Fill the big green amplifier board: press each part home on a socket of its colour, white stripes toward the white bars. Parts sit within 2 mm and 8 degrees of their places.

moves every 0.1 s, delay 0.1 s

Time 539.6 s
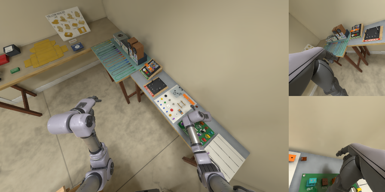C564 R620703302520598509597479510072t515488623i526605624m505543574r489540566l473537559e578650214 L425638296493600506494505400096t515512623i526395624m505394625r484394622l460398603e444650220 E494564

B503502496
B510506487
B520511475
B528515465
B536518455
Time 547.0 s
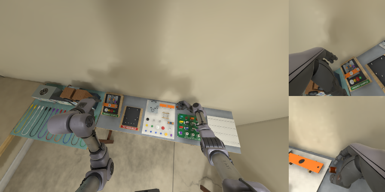C564 R587726331443582499512510599015t515526624i522568625m505543574r489540566l473538560e590638245 L430636295493600506495505400096t515512623i526395624m505394625r484394622l460398603e449648219 E494564

hold
Rt500503500i500498500
Rt500504500i500497500
Ri500496500
Rt500503500i500496500
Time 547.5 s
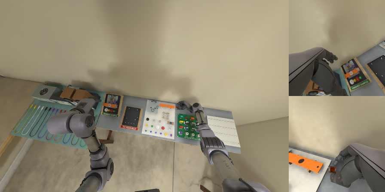C564 R587726331443582499512510599010t515529624i522565625m505543574r489540566l473538560e590638245 L430636295493600506495505400096t515512623i526395624m505394625r484394622l460398603e449648219 E494564

Rt500503500i500496500
Rt500503500i500496500
Rt500503500i500496500
Rt500499500i500499500
Rt500504499i500496499m500500499r500500499l500500499
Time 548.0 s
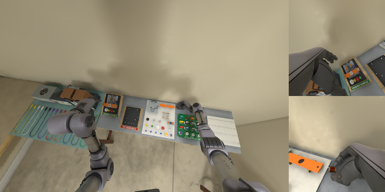C564 R587726331443582499512510599006t515531624i522561626m505543574r489540566l473538560e590638245 L430636295493600506495505400096t515512623i526395624m505394625r484394622l460398603e449648219 E494564

Rt501508498i500492497m500500497r500500497l500500497
Rt501511497i499490496
Rm500500497r500500497l500500497
R500496500t501511497i499491497m500500497r500500497l500500498
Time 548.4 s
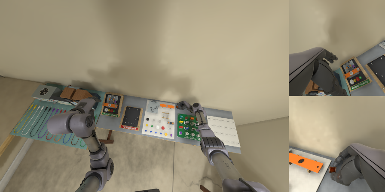C564 R587726331443582499512510599005t515532624i522559625m505543572r489540564l473538557e590638245 L430636295493600506495505400096t515512623i526395624m505394625r484394622l460398603e449648219 E494564

R500488500m500500497r500500497l500500498
R500480500m500500497r500500497l500500498
R500474499t503510497m500500497r500501497l500500498
R501474499500499498500
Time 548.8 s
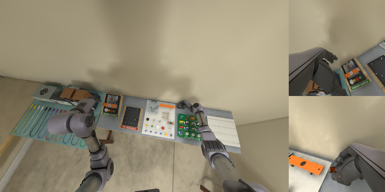C564 R587719331443582499512510599004t514533624i522560625m505544568r489540560l473538554e592640237 L430636295493600506495505400096t515512623i526395624m505394625r484394622l460398603e449648219 E494564

R502479497501499495500i499490497m500500497r500501498l500501498
R505484494502499491500
R511490487502499486500m500501498r500501498
R517493482502499483500
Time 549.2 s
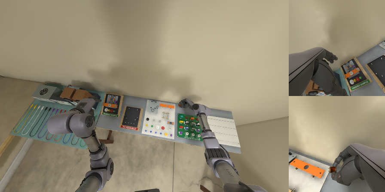C564 R589711328453588499511507599004t514533624i522560625m505544564r488541557l473539552e595642227 L430636295493600506495505400096t515512623i526395624m505394625r484394622l460398603e449648219 E494564

R521495479503499483500m500501498r500501499l500501499
R524496476503499482500
R526498473503499481500
R527499473502498482500
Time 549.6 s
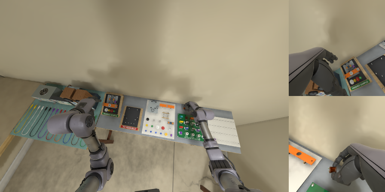C564 R595712321475597502511500599005t514533624i522560625m505545563r488543556l472539551e594645218 L427639295493600506495505400096t515512623i526395624m505394625r484394622l460398603e446651219 E494564

R529499472502498482500
R529499471503499482500
R529501469503499482500
R531501469503499481500
